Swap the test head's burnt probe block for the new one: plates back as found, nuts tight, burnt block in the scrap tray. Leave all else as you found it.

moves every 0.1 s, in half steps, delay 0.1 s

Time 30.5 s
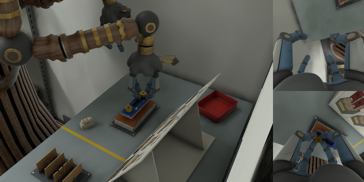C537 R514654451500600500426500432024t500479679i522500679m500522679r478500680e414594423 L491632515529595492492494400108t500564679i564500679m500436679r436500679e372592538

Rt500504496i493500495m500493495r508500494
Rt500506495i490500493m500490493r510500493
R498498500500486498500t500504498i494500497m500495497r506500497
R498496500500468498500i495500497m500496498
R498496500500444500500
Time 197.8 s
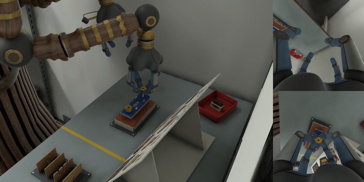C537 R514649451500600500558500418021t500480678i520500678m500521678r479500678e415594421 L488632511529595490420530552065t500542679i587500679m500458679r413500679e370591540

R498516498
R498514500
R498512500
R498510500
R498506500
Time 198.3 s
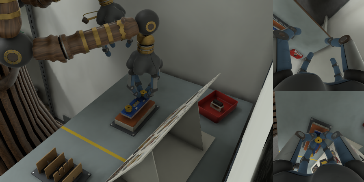C537 R514654451500600500558500418021t500480678i520500678m500521678r479500678e415594421 L488632511529595490420530552065t500542679i587500679m500458679r413500679e369591540

hold
hold
R498502498498536500500t500508496m500491496r509499496
R498502498498574500500
R498504498500588500500
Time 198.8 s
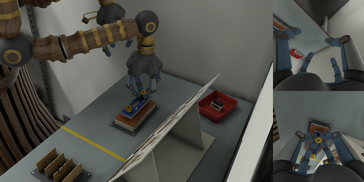C537 R514654451500600499542499409021t500480678i520499678m500521678r479500678e415594421 L488632511529595490420530552065t500542679i587500679m500458679r413500679e370591540

R498504500500588500500
R498502498500590498500
R498502498500590498500
R498504500500590500500
R498504500500588500500
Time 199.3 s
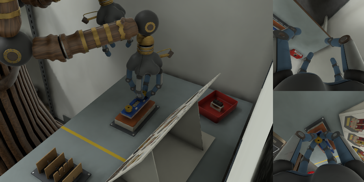C537 R514654451500600500460500408021t500480678i520500678m500521678r479500678e414594423 L488632511529595490420530552065t500542679i587500679m500458679r413500679e370591540

R498502500500588500500m499490495r510498495
R498502500500584500500
R498504500500552500500
R498502500500518500500
hold
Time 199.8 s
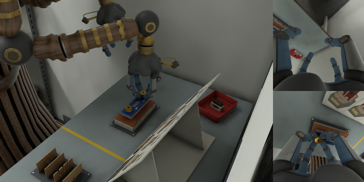C537 R514654451500600500413500451021t500480678i520500678m500521678r479500678e414594424 L488632511529595490420530552065t500542679i587500679m500458679r413500679e370591540

hold
R498498500t500506497i493501497m499492497r507498497
R498494500500498500500t500502499i498500499m500497499r502499499
R498494500500494500500t500499500i501500500m500501500r499500500
R498496500500484500500t500499500e502500492
R498496500500452500500t500498499i501500499m500502499r499500499
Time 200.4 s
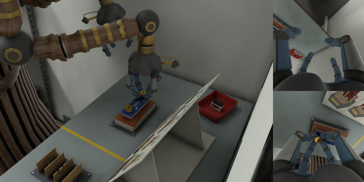C537 R514653451500600500415500448024t500479679i522500679m500523679r478500678e414594424 L488632511529595490420530552065t500542679i587500679m500458679r413500679e370591540

R496498500500420500500t500498499i502500499m500502499r498500499
R498498500500406500500t500494500i506500500m500506500r494500500
R498500500500402500500t500492500i508500500r492501500
R498500500500402500500t500494501i506500501r495500501
R498500500500402500500t500498501
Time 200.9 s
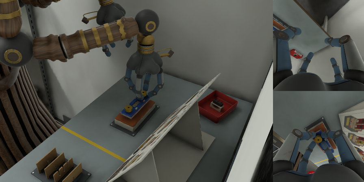C537 R514653451500600499477499403038t500471678i528500678m500528679r471500678e414594422 L488632511529595490420530552065t500542679i587500679m500458679r413500679e369591540

R498498500500402500500
R498498498500404500500
R498498500500404500500
R498498500500402500500
R498498502500402502500
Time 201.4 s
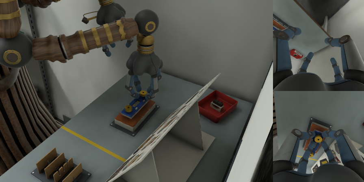C537 R514653451500600500571500430039t500470679i530500679m500529679r470500679e414594420 L488632511529595490420530552065t500542679i587500679m500458679r413500679e370591540

R498498500500404502500
R500500500500404500500
R498500500500402500500
R498498500500402500500
R498498500500402500500
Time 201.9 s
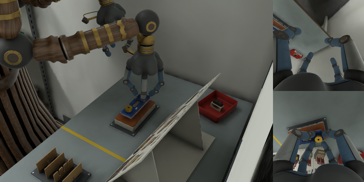C537 R514653451500600500600500506039t500470679i530500679m500529679r470500679e415594419 L488632511529595490420530552065t500542679i587500679m500458679r413500679e370591540

R498500500500404500500
R498500502500404500500
R498498500498402500500
R498498500498402500500e507500488
R498498500500404500500
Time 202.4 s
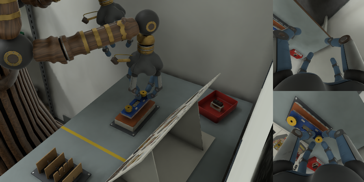C537 R514653451500600499555501584039t500470679i530500679m500529679r470500679e416594418 L488632511529595490420530552065t500542679i587500679m500458679r413500679e370591540

R498498502500404500500
R498498500500402500500
R498500500500402500500
R498500500500404500500
R498498502500404500500
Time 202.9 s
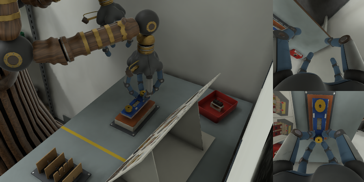C537 R514653451500600500466500594039t500470679i530500679m500529679r470500679e417594415 L488632511529595490420530552065t500542679i587500679m500458679r413500679e370591540

R498498500500402500500
R498498500500402500500
R498498500500402500500
R498500500500404500500
R498500500500404500500
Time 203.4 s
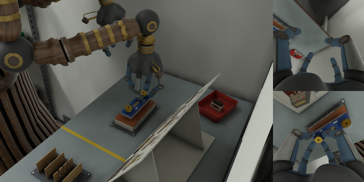C537 R514653451500600500404500528039t500470679i530500679m500529679r470500679e417594414 L488632511529595490420530552065t500542679i587500679m500458679r413500679e370591540

R498500500500424500500
R498500500500464500500
hold
R498498500
hold
hold
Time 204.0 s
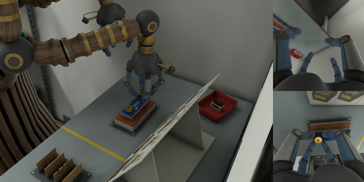C537 R514653451500600500401500486039t500470679i530500679m500529679r470500679e418593412 L488632511529595490420530552065t500542679i587500679m500458679r413500679e370591540

hold
R496498502
hold
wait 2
Rt500506500i495500500m500495500r505500500
Rt500512500i489500500m500489500r511500500
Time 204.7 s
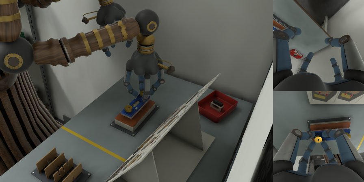C537 R514653451500600500401500486039t500471679i530500679m500529679r470500679e418593412 L488632511529595490420530552065t500542679i587500679m500458679r413500679e370591540

Rt500511500i488500500m500488500r512500500
Rt500503498i496500498m500496498r504500498
Rt500504496i495500496m500494495r505500496
Rt500507494i491500493m500490492r509500493
R498498500500508498500i491500495m500490495r509500495
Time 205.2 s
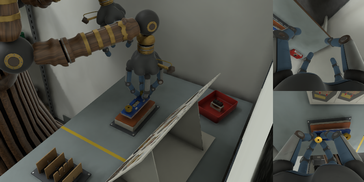C537 R514653451500600500401500486024t500478678i522500678m500521678r478500678e418593412 L488632511529595490420530552065t500542679i587500679m500458679r413500679e370591540

R498496500500522498500i492500496m500491496
R498496500500548500500
R498496500500576500500t500507497
R498496500500592500500
R498496500500598500500
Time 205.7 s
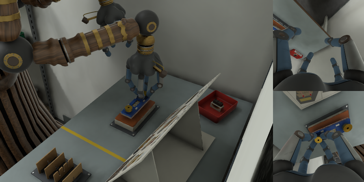C537 R514654451500600500408500539023t500479678i521500677m499521678r478500677e417594414 L488632511529595490420530552065t500542679i587500679m500458679r413500679e369591541

R498496500500598500500
R498496500500598500500
R498496500498598500500
R498496500498598500500
R498496500500598498500
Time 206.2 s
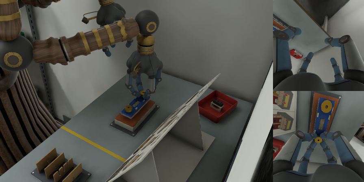C537 R514654451500600499467501595023t500479678i521500677m499521678r478500677e416594416 L488632511529595490420530552065t500542679i587500679m500458679r413500679e369591540

R498496500500598498500
R498496500500596500500
R498496500500594500500
R498496500500594500500
R498496500500594500500
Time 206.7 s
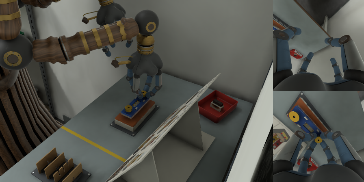C537 R514654451500600499555500583023t500479678i521500677m500521678r478500677e416594418 L488632511529595490420530552065t500542679i587500679m500458679r413500679e369591540

R498498500500594500500e502500500
R498498500500594498500
R498496500500594498500
R498496498500594500500
R498496498500594500500
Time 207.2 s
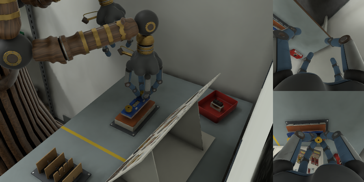C537 R514654451500600500600500509023t500479678i521500678m500521678r479500677e415594418 L488632511529595490420530552065t500542679i587500679m500458679r413500679e369591540

R498498500500594500500
R498498500500594500500
R498496500500594500500
R498498500500594498500t500506497i492499496m500490495r507499496
R498498500500594498500
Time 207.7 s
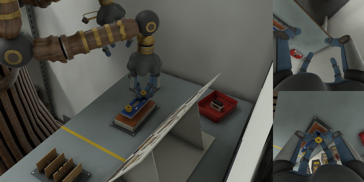C537 R514654451500600500562500422022t500479678i521500678m500521678r479500677e415594421 L488632511529595490420530552065t500542679i587500679m500458679r413500679e369591540

R496496500500594500500
R498496500500592500500
R498498500500592500500
R496498500500594498500
R496496500500594498500
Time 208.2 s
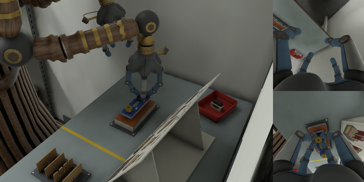C537 R514654451500600500478500402022t500479678i521500678m500521678r479499677e414594422 L488632511529595490420530552065t500542679i587500679m500458679r413500679e369591540

R498496500500594500500
R498498500500594500500
R498498500500592500500
R498496500500566500500
R498496500500528500500
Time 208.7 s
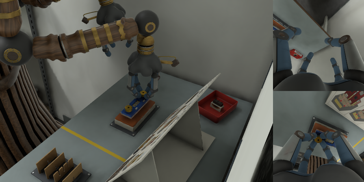C537 R514654451500600500416500446022t500479678i521500677m500521678r479499677e414594423 L488632511529595490420530552065t500542679i587500679m500458679r413500679e369591540

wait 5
R498494500
hold
hold
Rt500505498i495500498m500494497r504499498
R498494500500498500500t500501499i499500499m500499499r501500499
R498494500500494500500t500499500i501500500m500501500r499500500
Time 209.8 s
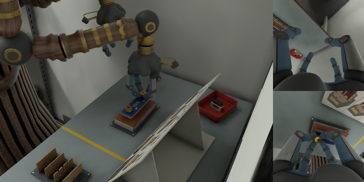C537 R514654451500600500413500451023t500478678i521500678m499521678r478499677e414594424 L488632511529595490420530552065t500542679i587500679m500458679r413500679e369591541

R498494500500484500500t500499500i502500500m500501500r499500500
R498496500500452500500t500498500i502500500m500502500r498500500
R498498500500420500500t500497500i503500500m500503500r497500500
R498500500500406500500t500495500i505500500m500506500r495500500
R498500500500404500500t500495500i505500501m500506501r496501501
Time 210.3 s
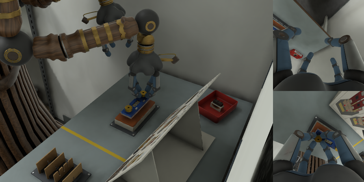C537 R514653451500600500436500423028t500476679i524500678m499523678r476499677e414594423 L488632511529595490420530552065t500542679i587500679m500458679r413500679e369591540

R498500500500404500500i504500501r497501501
R498498500500402500500i503500501r498501501
R498498500500402500500
R498498500500404500500e505500488
R498500500500404500500
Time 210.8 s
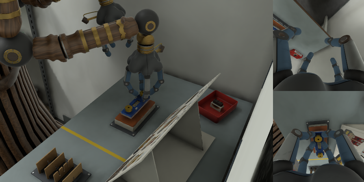C537 R514653451500600500523500403039t500471679i529500679m499529679r471500678e414594422 L488632511529595490420530552065t500542679i587500679m500458679r413500679e370591540

R498500502500404500500r499500500
R498498500500404500500m501501500
R498498500500402500500
R498498500500402500500
R498498500498404500500
